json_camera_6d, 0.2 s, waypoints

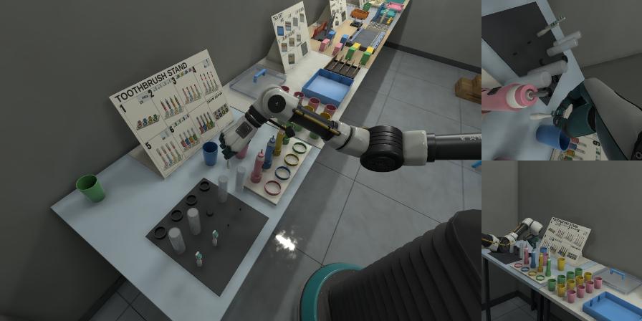R -39 -21 720, -42 39 82, -55 61 -57, 0, tips 15 38 124, 17 57 125, 6 45 63, -10 42 56, -22 42 51. Base. Camera 643, 8 -65 -76
{"arm": {"position": [-0.039, -0.021, 0.720], "rotation": [0.723, 0.689, 0.037, -0.550, 0.608, -0.572], "gripper": 0.000, "thumb": [0.015, 0.038, 0.124], "index": [0.017, 0.057, 0.125], "middle": [0.006, 0.045, 0.063], "ring": [-0.010, 0.042, 0.056], "little": [-0.022, 0.042, 0.051]}, "base": [0.000, 0.000, 0.000]}

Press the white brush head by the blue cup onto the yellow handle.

{"arm": {"position": [-0.017, -0.042, 0.714], "rotation": [0.721, 0.692, 0.039, -0.550, 0.606, -0.575], "gripper": 0.000, "thumb": [0.019, 0.067, 0.110], "index": [0.022, 0.029, 0.111], "middle": [0.006, 0.045, 0.063], "ring": [-0.010, 0.043, 0.056], "little": [-0.021, 0.041, 0.051]}, "base": [0.000, 0.000, 0.000]}
